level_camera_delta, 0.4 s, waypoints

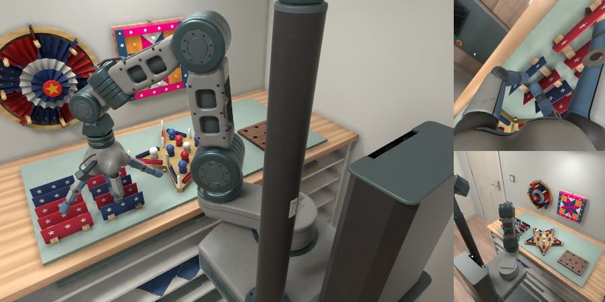R -296 549 636, 0 100 0, -56 0 83, 9, tips 0 -15 156, 123 0 139, 0 13 155, -123 0 139. Base. Camera 630, -1 55 84, 100 1 0

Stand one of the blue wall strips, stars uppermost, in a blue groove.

R500520501500500500495t500504502i502500500m500498502r499500499 B500500500
